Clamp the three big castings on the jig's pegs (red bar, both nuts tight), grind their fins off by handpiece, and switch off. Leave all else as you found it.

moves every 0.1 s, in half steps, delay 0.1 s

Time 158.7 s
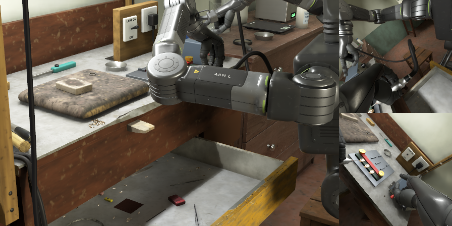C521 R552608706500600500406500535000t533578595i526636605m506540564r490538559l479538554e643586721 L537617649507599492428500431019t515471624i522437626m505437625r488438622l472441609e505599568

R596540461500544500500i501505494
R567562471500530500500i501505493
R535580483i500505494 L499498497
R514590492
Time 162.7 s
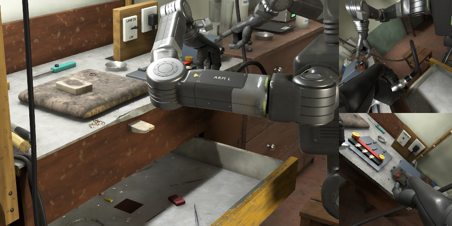C521 R565620705500600500414500551000t533578595i527644596m506540564r490538559l479538554e656596719 L534623649507599492427500432019t515472624i522437626m505437625r488438622l472441609e505602566

L499498497
hold
hold
L502498497
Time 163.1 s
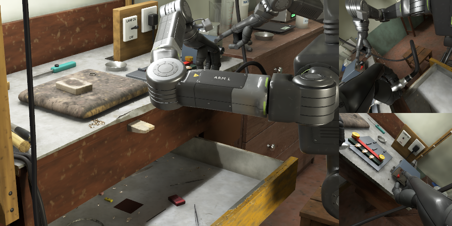C521 R565620705500600500414500551000t533578595i527644596m506540564r490538559l479538554e656596719 L534623649507599492427500432019t515472624i522437626m505437625r488438622l472441609e505602566

hold
hold
hold
hold
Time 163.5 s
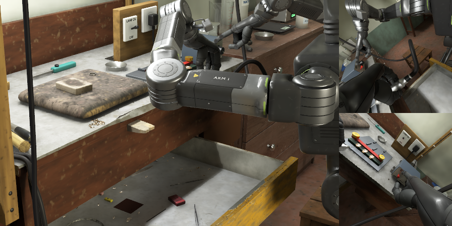C521 R565620705500600500414500551000t533578595i527644596m506540564r490538559l479538554e656596719 L534623649507599492427500431019t516472624i522437626m505437625r488438622l472441609e505602566

L501496498500500500500
hold
hold
hold
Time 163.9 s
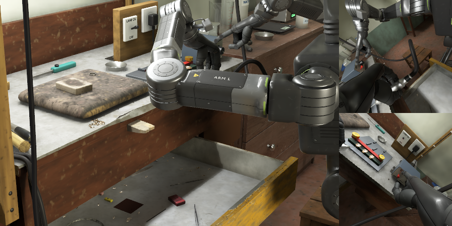C521 R565620705500600500414500551000t533578595i527644596m506540564r490538559l479538554e656596719 L534623649507599492427500431019t516472624i522437626m505437625r488438622l472441609e505602566

hold
hold
hold
hold
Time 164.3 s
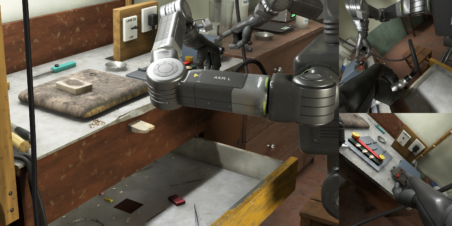C521 R565620705500600500414500551000t533578595i527644596m506540564r490538559l479538554e656596719 L534623649507599492427500431019t516472624i522437626m505437625r488438622l472441609e505602566

hold
hold
hold
hold
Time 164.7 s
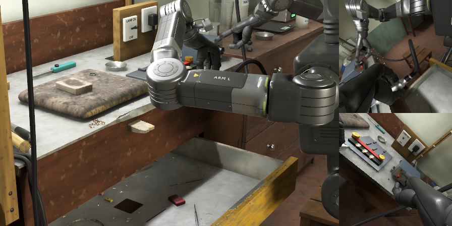C521 R565620705500600500414500551000t533578595i527644596m506540564r490538559l479538554e656596719 L534623649507599492427500431019t516472624i522437626m505437625r488438622l472441609e505602566

hold
hold
hold
hold
